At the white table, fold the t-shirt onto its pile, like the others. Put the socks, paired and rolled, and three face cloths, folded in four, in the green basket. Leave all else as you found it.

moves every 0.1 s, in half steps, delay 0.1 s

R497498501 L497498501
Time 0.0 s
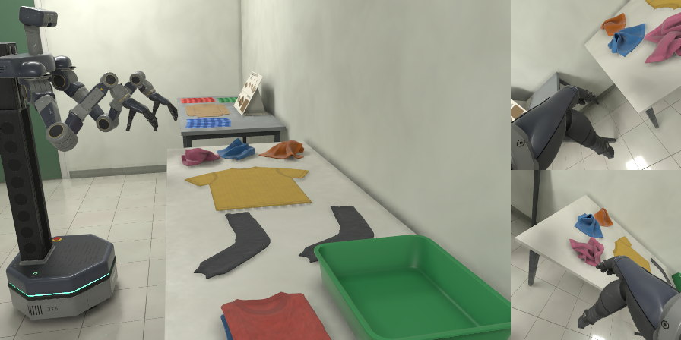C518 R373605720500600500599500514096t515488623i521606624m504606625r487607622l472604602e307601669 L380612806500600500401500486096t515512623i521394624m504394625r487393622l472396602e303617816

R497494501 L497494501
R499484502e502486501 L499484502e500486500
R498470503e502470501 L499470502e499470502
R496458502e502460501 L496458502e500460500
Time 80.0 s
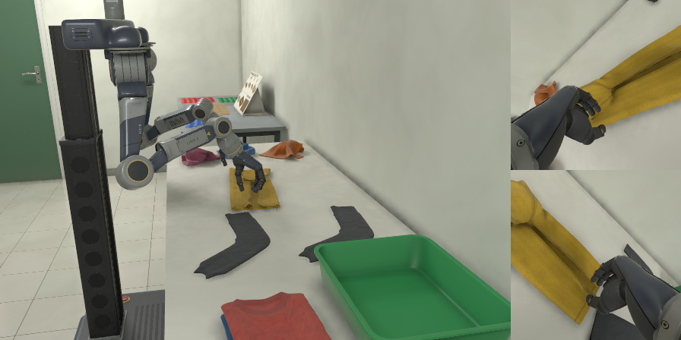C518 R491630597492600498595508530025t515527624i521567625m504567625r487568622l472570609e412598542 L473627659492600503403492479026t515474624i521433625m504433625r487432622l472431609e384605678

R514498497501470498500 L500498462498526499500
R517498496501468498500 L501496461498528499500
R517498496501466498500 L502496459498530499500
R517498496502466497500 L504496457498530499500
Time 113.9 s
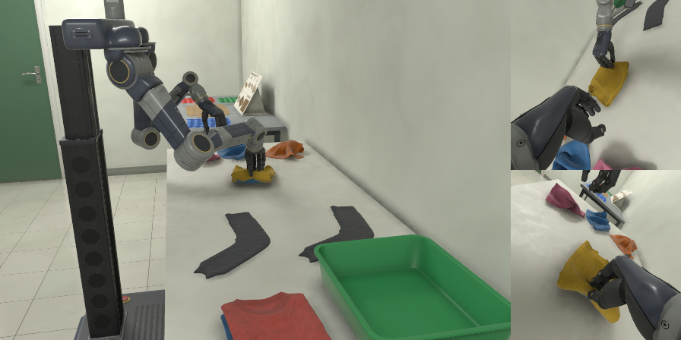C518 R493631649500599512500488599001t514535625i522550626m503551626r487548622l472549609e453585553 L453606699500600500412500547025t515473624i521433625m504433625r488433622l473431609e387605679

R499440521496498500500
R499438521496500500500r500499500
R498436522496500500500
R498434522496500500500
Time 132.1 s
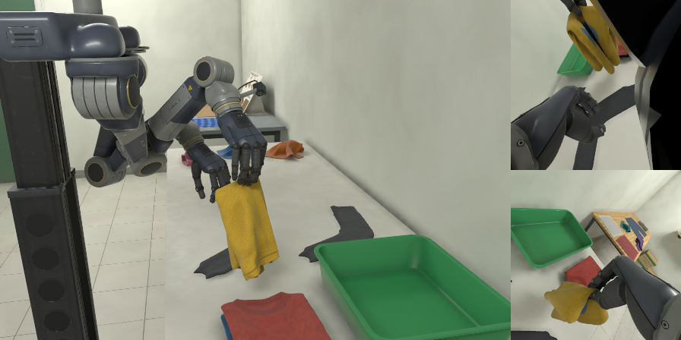C518 R495577468500600500555500416000t508536624i521548625m503553627r487547622l472549609e428577515 L465608522500600500420500560025t515473624i521433625m504433625r488433622l473431609e387601559

R497500475500526500500 L501500479
R498500477500526500500 L500500481
R498500477500524500500 L498500485
R497500479500522500500e528510489 L498500485500502500500
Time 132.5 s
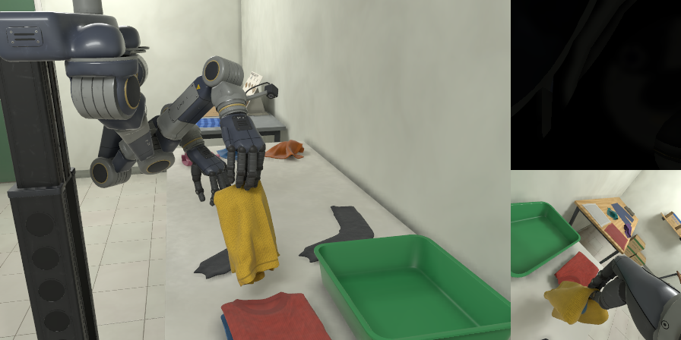C518 R495577463499600500539500408000t508536624i521548625m503554627r487547622l472549609e433576516 L466609519500600500421500561025t515473624i521433625m504433625r488433622l473431609e390602560

R497498486500516500500t513543476e523514486 L498500489
Re512508493 L499500494
hold
hold
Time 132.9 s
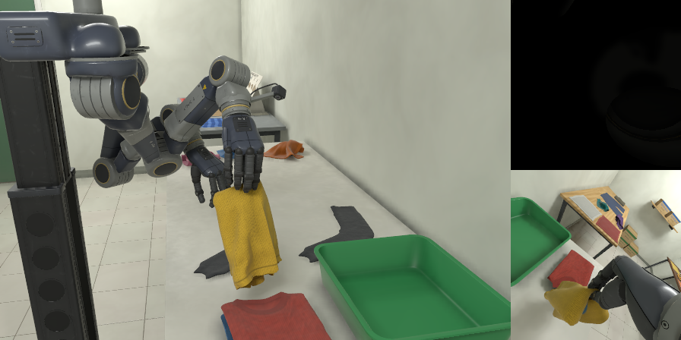C518 R495577459499600500526500403000t507536624i521548625m503554627r487547622l472549609e438577514 L466609516500600500421500562025t515473624i521433625m504433625r488433622l473431609e391602561

hold
R498500499
hold
hold
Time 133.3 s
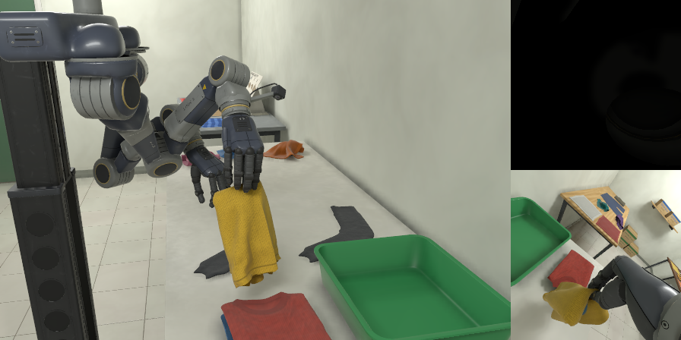C518 R495577459499600500526500403000t507536624i521548625m503554627r487547622l472549609e438577514 L466609516500600500421500562025t515473624i521433625m504433625r488433622l473431609e391603561

hold
L519500512498508499500
L542500524498518499500
L563500528500524500500
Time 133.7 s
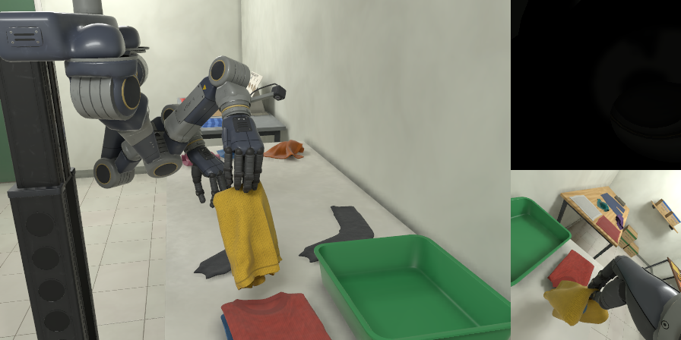C518 R495577459499600500526500403000t507536624i521548625m503554627r487547622l472549609e438577514 L467609517500600500423500564025t515473624i521433625m504433625r488433622l473431609e393603561

L575502527500528500500
L584502520500532500500
L587502513501532498500
L584504502501532498500
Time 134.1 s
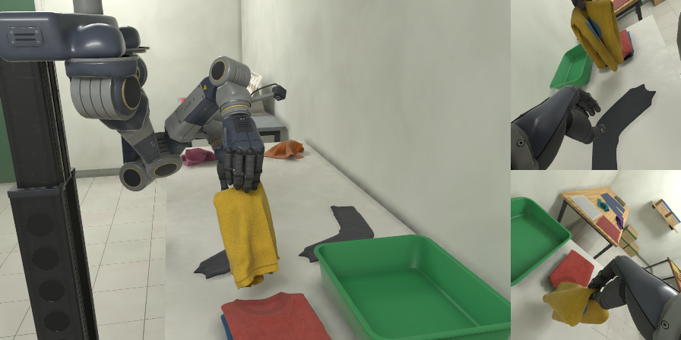C518 R495577459499600500526500403000t507536624i521548625m503554627r487547622l472549609e438577514 L484609522499600500438500579025t515473624i521433625m504433625r488433622l473431609e413605564

L578506493498530499500
L568506486498526499500
L553504484501520498500
L528502489501510498500
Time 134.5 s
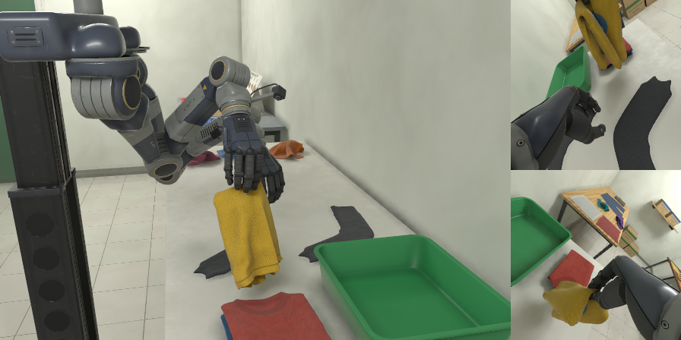C518 R495577459499600500526500403000t507536624i521548625m503554627r487547622l472549609e438577514 L502611522500600499458500591025t515473624i521433625m504433625r488432622l473431609e433600568

hold
L497498498498500499500
L496498500
hold
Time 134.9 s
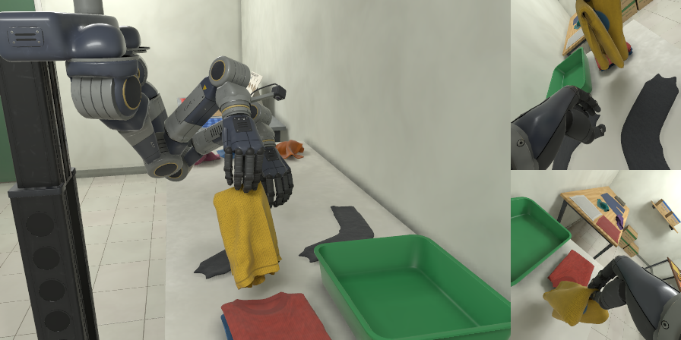C518 R495577459499600500526500403000t507536624i521548625m503554627r487547622l472549609e437577514 L506611520500600500463500593025t515473624i521433625m504433625r488432622l473431609e437599569

hold
hold
hold
hold
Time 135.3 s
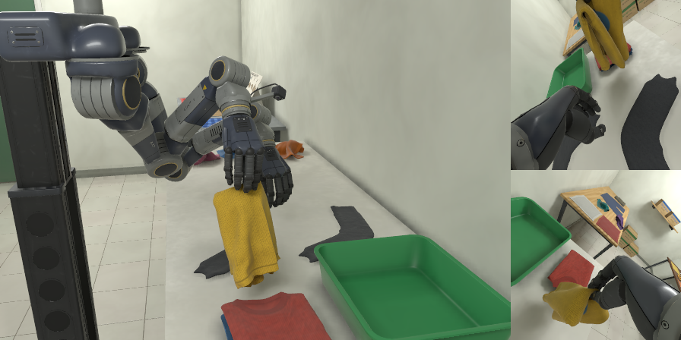C518 R495577459499600500526500403000t507536624i521548625m503554627r487547622l472549609e438577514 L506611520500600499462501593025t515473624i521433625m504433625r488432622l473431609e437599569

hold
hold
hold
hold
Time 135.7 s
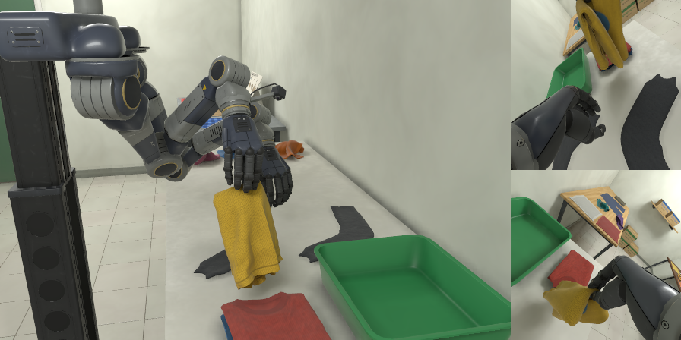C518 R495577459499600500526500403000t507536624i521548625m503554627r487547622l472549609e438577514 L506611520500600499462501593025t515473624i521433625m504433625r488432622l473431609e437599569

hold
hold
hold
hold
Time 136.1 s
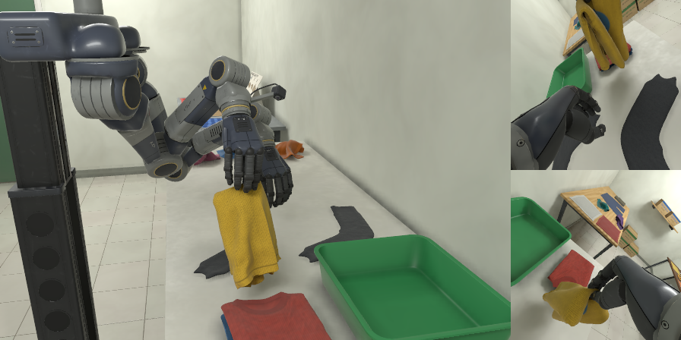C518 R495577459499600500526500403000t507536624i521548625m503554627r487547622l472549609e438577514 L506611520500600499462501593025t515473624i521433625m504433625r488432622l473431609e437599569

hold
hold
R498510485499516497500e500486512
R500524469499532497500e502472523
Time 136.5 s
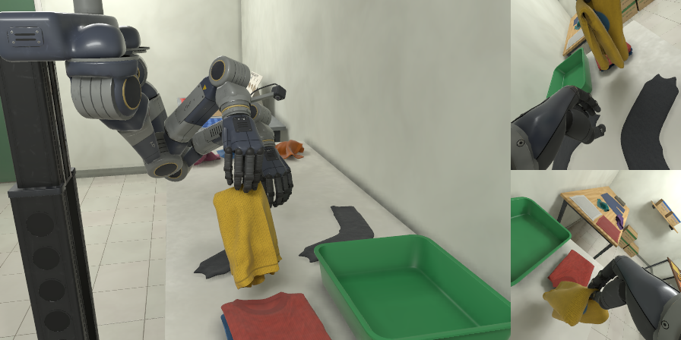C518 R495577459499600500526500403000t507536624i521548625m503554627r487547622l472549609e438577514 L506611520500600499462501593025t515473624i521433625m504433625r488432622l473431609e437599569

R503528466501534498500e512470519
R505528465500532500500e527482506
R515528462502532504500
R521528459507532507500
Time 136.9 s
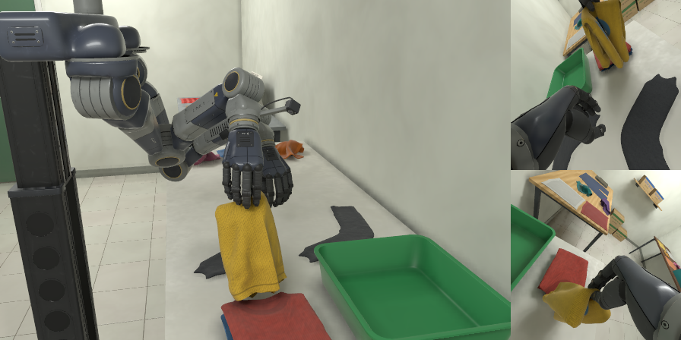C518 R496584451500600500499500400000t506536624i521547625m503554627r487547622l472549609e440572517 L506611520500600499462501593025t515473624i521433625m504433625r488432622l473431609e437599569

R520522454509520508500
R516516449511504509500
R514514445513498509500
R514516440515498510500
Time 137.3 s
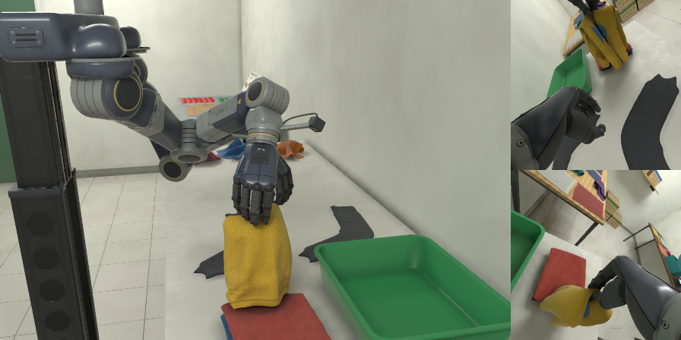C518 R501589441493599509487508401000t506537623i521547625m503554627r487547622l472549609e456569515 L506611520500600499462501593025t515473624i521433625m504433625r488432622l473431609e437599569

R514520440514498511500e574476466
R514524440512496510500
R514528445513496509500
R513530446513496509500
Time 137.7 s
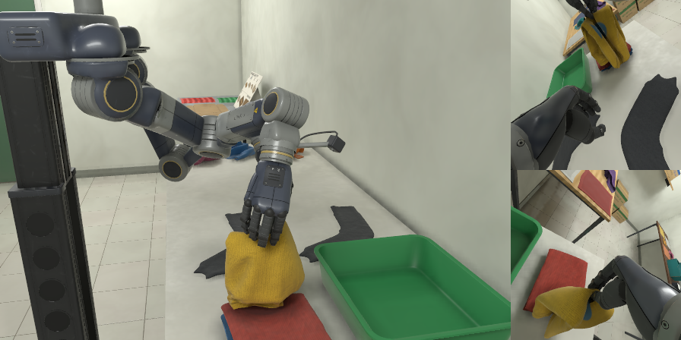C518 R504594428484597519488518402000t506537623i521547625m503554627r487547622l472549609e472564507 L506611520500600499462501593025t515473624i521433625m504433625r488432622l473431609e437599569

R512534448514496511500
R511538453515494510500
R510542454513494509500
R509542460512496508500
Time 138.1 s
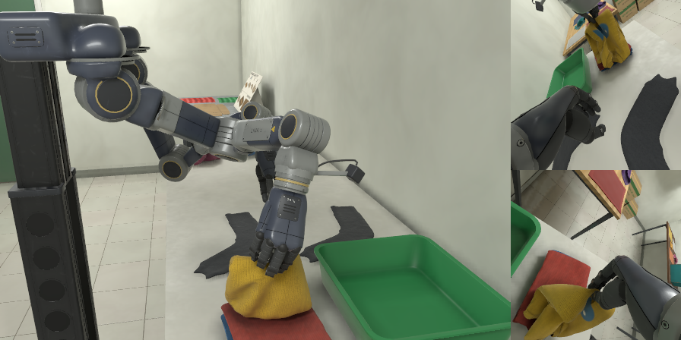C518 R507602417476592530490528405000t506537623i521547624m503554627r487547622l472549609e483563495 L506611520500600499462501593025t515473624i521433625m504433625r488432622l473431609e437599569

R503526476507498504500
Re506494494
hold
hold
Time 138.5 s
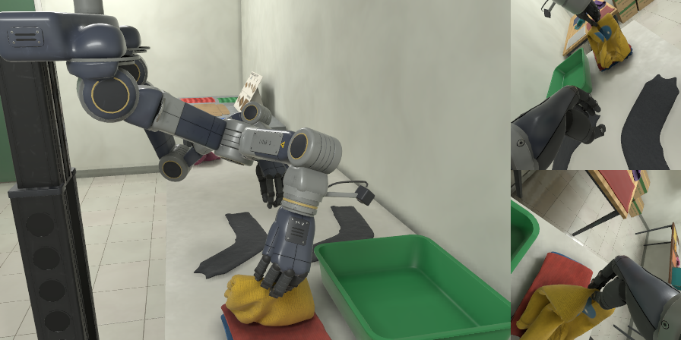C518 R508607413472590534490532406000t506537623i521547624m503554627r487547622l472549609e487563488 L506611520500600499462501593025t515473624i521433625m504433625r488432622l473431609e437599569

hold
hold
hold
hold
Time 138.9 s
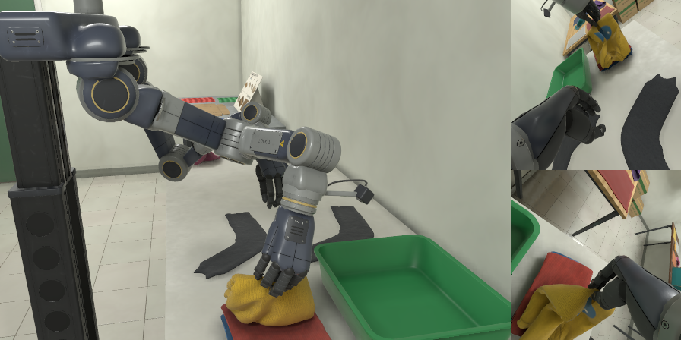C518 R508607413472590533490532406000t506537623i521547624m503554627r487547622l472549609e487563489 L506611520500600499462501593025t515473624i521433625m504433625r488432622l473431609e437599569

hold
R503518488508496503500
R506538475513492506500
R508548469515492507500
R507548471513494506500
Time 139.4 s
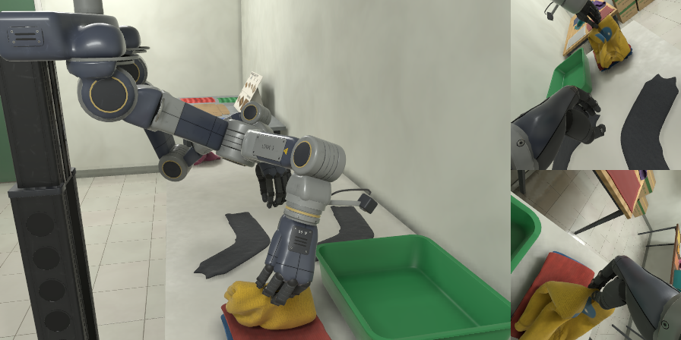C518 R509610412470588536492535407000t506537623i521547624m503554627r487547622l472549609e489563484 L506611520500600499462501593025t515473624i521433625m504433625r488432622l473431609e437599569

R503544476512494503500
R503542481514492497500
R501542484514492492500
R500542486515492488500e508500472
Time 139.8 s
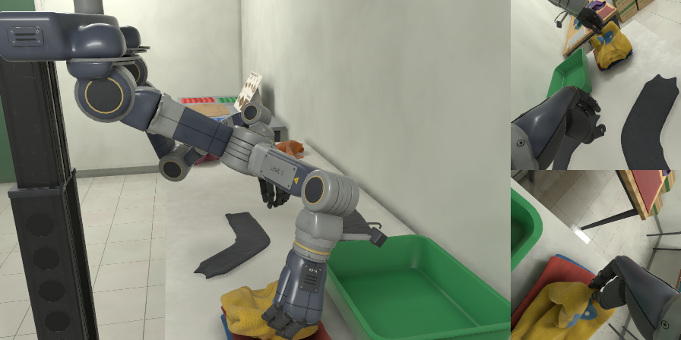C518 R510621405465582544496546411000t506537623i521547624m503554627r487547622l472549609e492565474 L506611520500600499462501593025t515473624i521433625m504433625r488432622l473431609e437599569

R500542488514492485500e506500475
R501536491511494486500e502502478
R499520494505496492500 L499498502
hold
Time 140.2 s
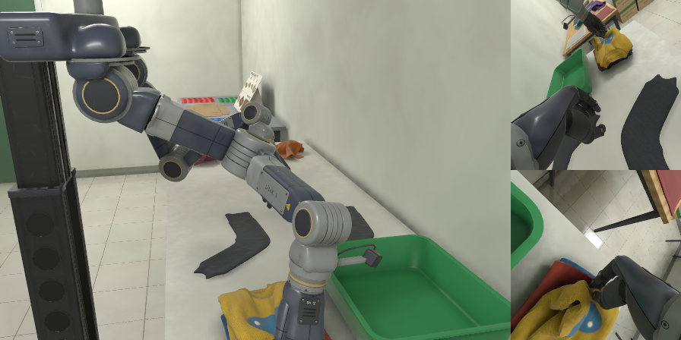C518 R511631402470580551506555417000t506537624i521547624m503554627r487547622l472549609e493565468 L506611520500600499462501593025t515473624i521433625m504433625r488432622l473431609e437599569

hold
hold
hold
hold
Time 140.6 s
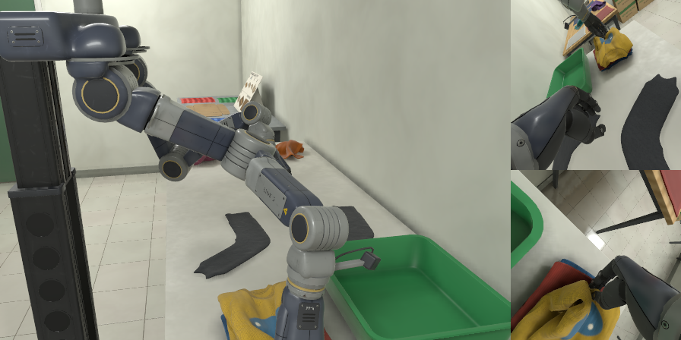C518 R511632402470581551508556417000t506537624i521547624m503554627r487547622l472549609e493565468 L506611520500600499462501593025t515473624i521433625m504433625r488432622l473431609e437599569

R496500502
hold
R498498503
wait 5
R498504499505500489500
R497510498510498478500
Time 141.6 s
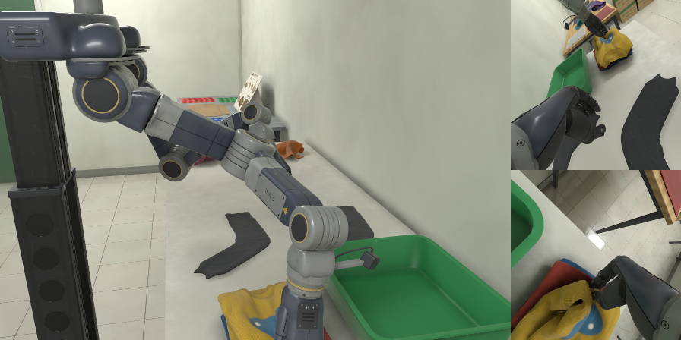C518 R511632403470581551507556417000t506537624i521547624m503554627r487547622l472549609e493565468 L506611520500600499462501593025t515473624i521433625m504433625r488432622l473431609e437599569

R497512498512498474500
R498514499511498476500
R498512499505498484500
hold
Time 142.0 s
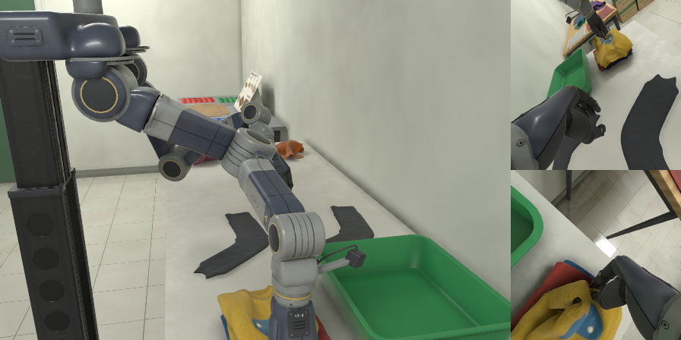C518 R511633402483580557519559422000t507536624i521547624m503552626r487546622l472549609e494564466 L505611520500600499462501593025t515473624i521433625m504433625r488432622l473431609e437599569

R499508502
hold
R498500499
hold
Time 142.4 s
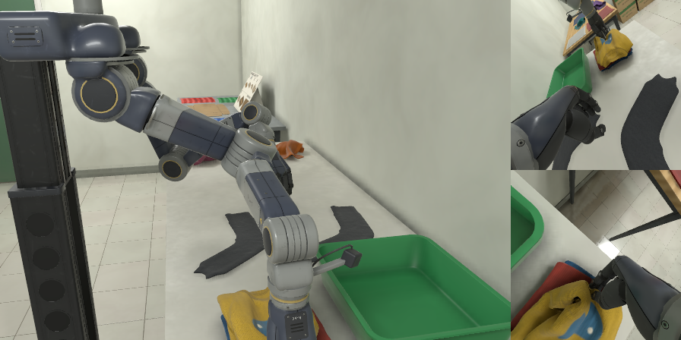C518 R511633402485581557520559422000t507536624i521546624m503552626r487546622l472549609e494565466 L506611520500600499462501593025t515473624i521433625m504433625r488432622l473431609e437599569

hold
hold
hold
R497498501
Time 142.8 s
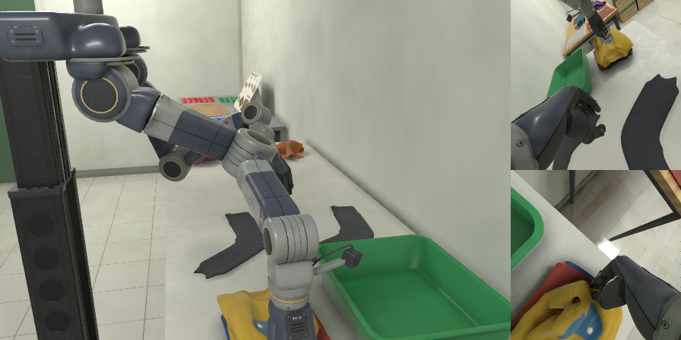C518 R511633402485580557520559422000t507537624i521546624m503553626r487546622l472549609e494564466 L506611520500600499462501593025t515473624i521433625m504433625r488432622l473431609e437599569

hold
hold
hold
Rt513540479i497480489m502487493r500502500l500501500
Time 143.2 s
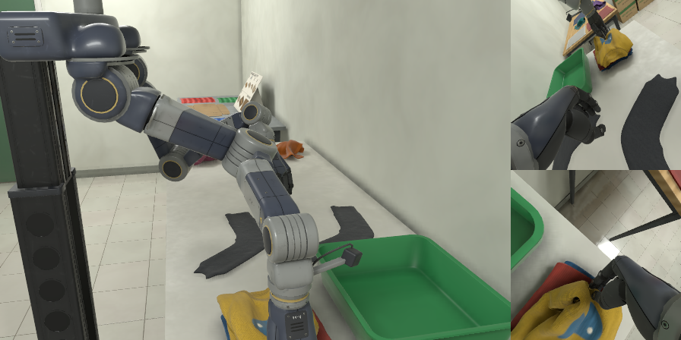C518 R511633402485580558520559422000t507537624i521546624m503553626r487546622l472549609e494564466 L506611520500600499462501593025t515473624i521433625m504433625r488432622l473431609e437599569

Rt511524490i499494496m501498497r500508501l499508501
Rt509499499i500514501m500508499r500518501l499518501
Rt508486501i500522502m499518501r500520501l500518500
Rt508483501i499520500m499517500r501513499l501515499
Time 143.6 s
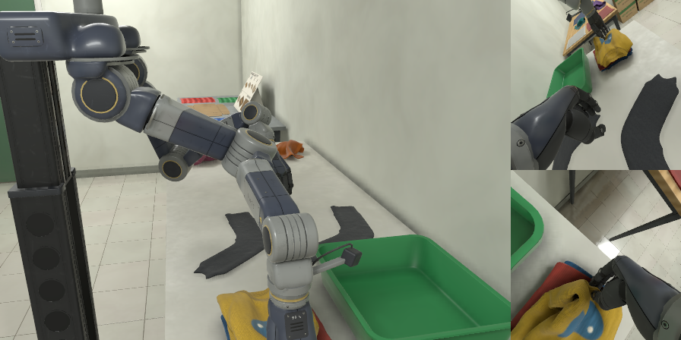C518 R511633402485581557520559422003t511537623i521554625m505557625r487559623l471562611e494564466 L506611520500600499462501593025t515473624i521433625m504433625r488432622l473431609e437599569

Rt504484501i499521500m499515500r500509499
Rt501494500i499517499m499512499l501505499
Rt499500500i500505500m499505500
R499498502i501497501m500499501
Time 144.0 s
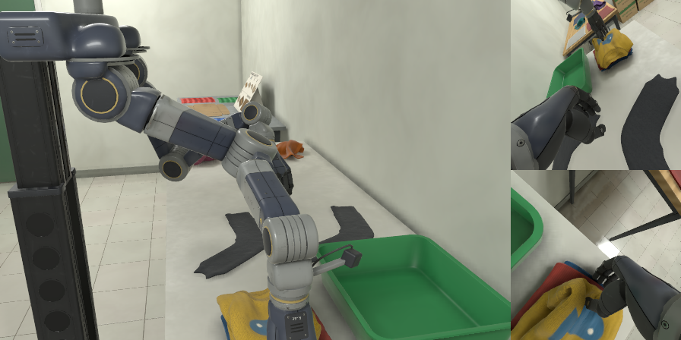C518 R511633401485580557520559422039t516520624i520575624m504573624r487571622l472573609e494565466 L506611520500600499462501593025t515473624i521433625m504433625r488432622l473431609e437599569

Ri501494501m500496501
R497500501
R498504499
R500508496m500499500
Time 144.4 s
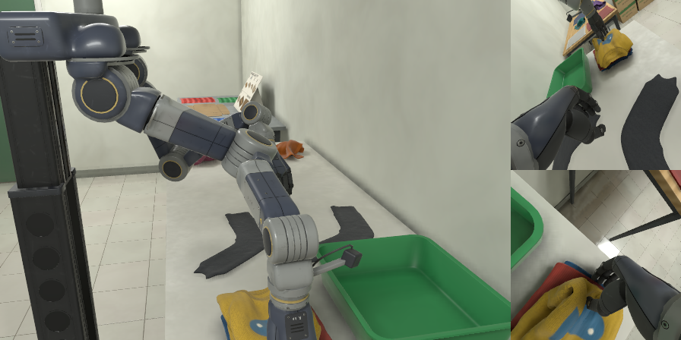C518 R511633402485581557520559422035t515522624i521572625m504572625r487572622l473574609e494565466 L506611520500600499462501593025t515473624i521433625m504433625r488432622l473431609e437599569

R502504494
R502500489
R502496482
R503496476t500501500
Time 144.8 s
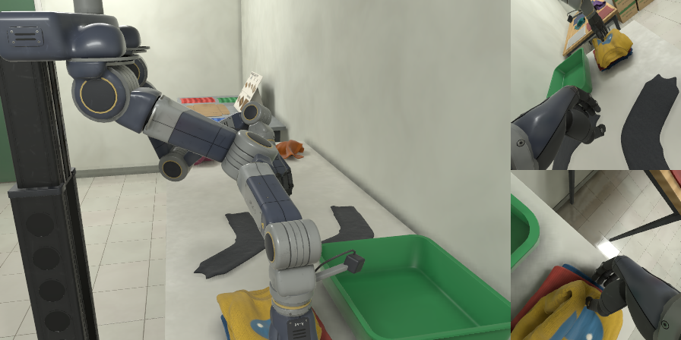C518 R512634400485580557520559422034t515522624i521571625m504571625r487572622l473574609e494565464 L506611520500600499462501593025t515473624i521433625m504433625r488432622l473431609e437599569

R504496474
R505490477498500499500
R505478482490500496500
R502462485482500495500
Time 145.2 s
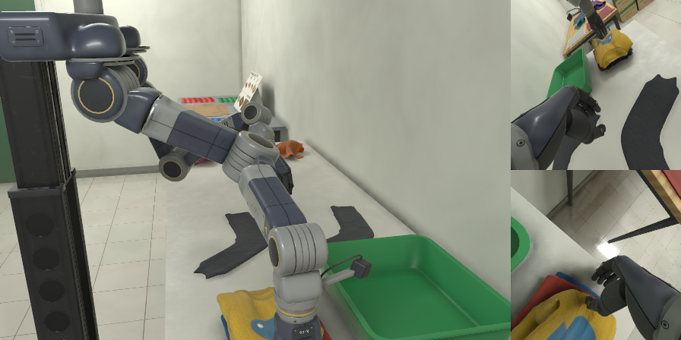C518 R514633394486581557521558421033t515523624i521571625m504571625r487572622l473574609e494564459 L506611520500600499462500593025t515473624i521433625m504433625r488432622l473431609e437599569

R500442493475500494500e501490543
R498432499472500492500e498490556
R497430501469500492500e493496560
R498440499474500493500
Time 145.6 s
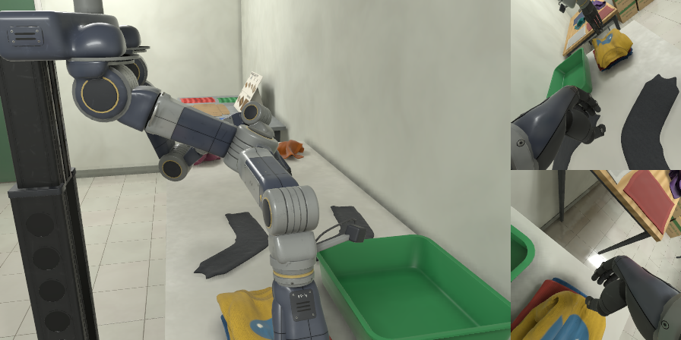C518 R514623391490590542523543413033t515523624i521571625m504571625r487572622l473574609e494563467 L506611520500600499462501593025t515473624i521433625m504433625r488432622l473431609e437599569

R500468500486500496500
hold
R497500501
hold
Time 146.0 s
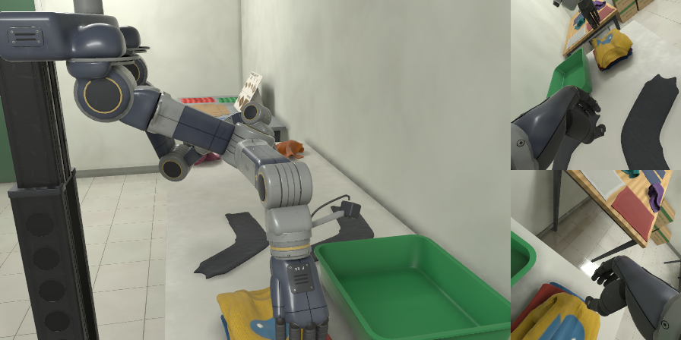C518 R515615391493595531524531408033t515523624i521571625m504571625r487572622l473574609e493563474 L506611520500600499462501593025t515473624i521433625m504433625r488432622l473431609e437599569

R496498502500498500500t500501500r500498500l500498500
R497496505499492497500t500509498i500496499m500497499
R496492510499484497500t500501500i500499500m500499500l500498500
R495492511498480496500t501510498i500495499m500497499
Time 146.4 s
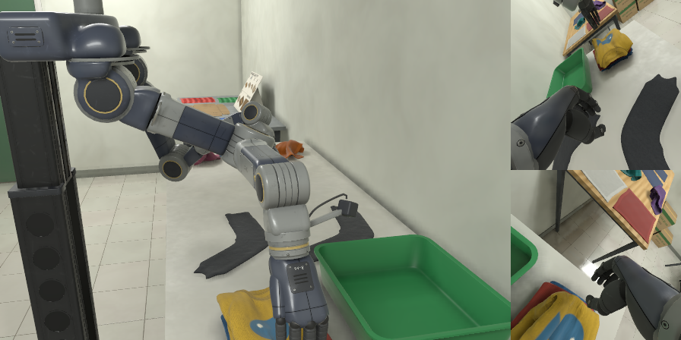C518 R514615391492595530528531409027t515527623i521569625m504570625r487570622l473572609e493563474 L506611520500600499462501593025t515473624i521433625m504433625r488432622l473431609e437599569

R497492512498480496500t500499500i500501500m501500500
R496490514498478496500t500507499i500496500m500498500
R495490516496476495500t499494502i500502501m500500501
R493492515497474493500i500501501
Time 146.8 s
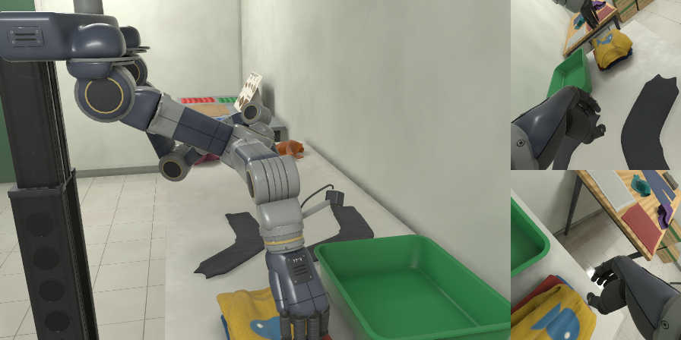C518 R514613394490596527544528415021t515531623i521567625m504568625r487570622l472572609e492564476 L506611520500600499462501593025t515473624i521433625m504433625r488432622l473431609e437599569

R494492517497472493500e496500510
R493494519496470495500t500498500
R493494519496470495500
R492496521497470493500
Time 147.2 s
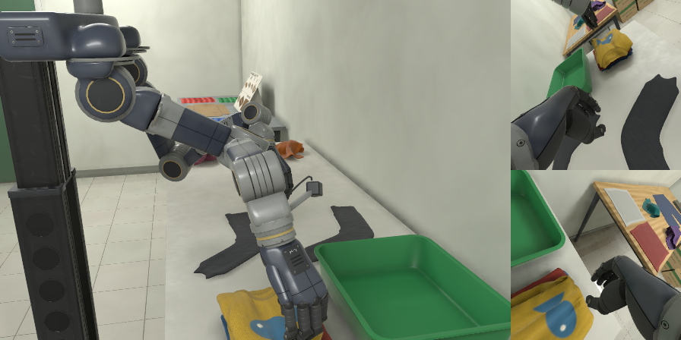C518 R513612397489597521563524426029t515525625i521569626m504569625r487570622l472572609e490565479 L506611520500600499462501593025t515473624i521433625m504433625r488432622l473431609e437599569

R492498521497468493500
R492500521497466493500
R492500521497468493500
R492504521497468493500
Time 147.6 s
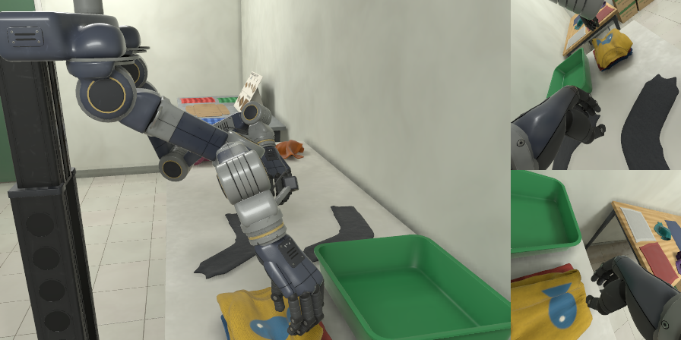C518 R511612402489598516580518444029t515525624i521569626m504569625r487570622l472572609e488569480 L506611520500600499462501593025t515473624i521433625m504433625r488432622l473431609e437599569

R490506520497466493500e490512501
R491508518497466493500e491512499
R492510516497468493500e489516498
R492512516497468493500e489520495
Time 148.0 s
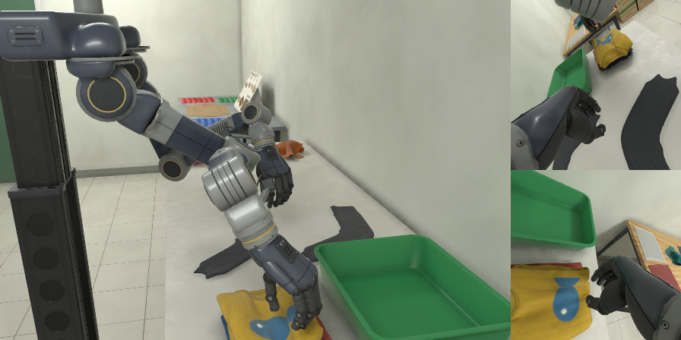C518 R510613405490599510593513466029t515525624i521569626m504569625r487570622l472572609e485572480 L506611520500600499462501593025t515473624i521433625m504433625r488432622l473431609e437599569

R491512513497468493500e488520492
R491514511497470493500e489518491
R494516510497470493500
R495516508496472495500
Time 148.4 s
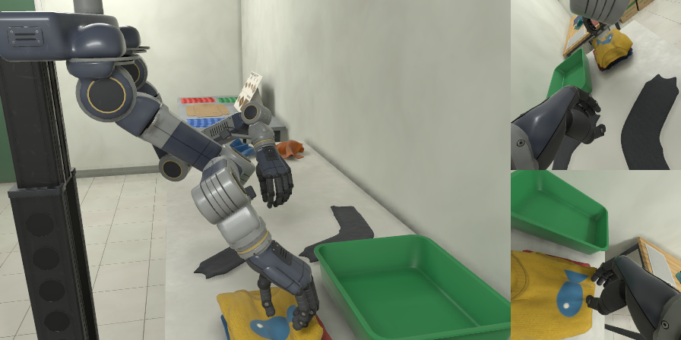C518 R509617408493600506599507489029t515525624i521569626m504569625r487570622l472572609e482576479 L506611520500600499462501593025t515473624i521433625m504433625r488432622l473431609e437599569

R494514506496474495500
R497512505499474494500
R495512504499476494500
R496512502498478496500
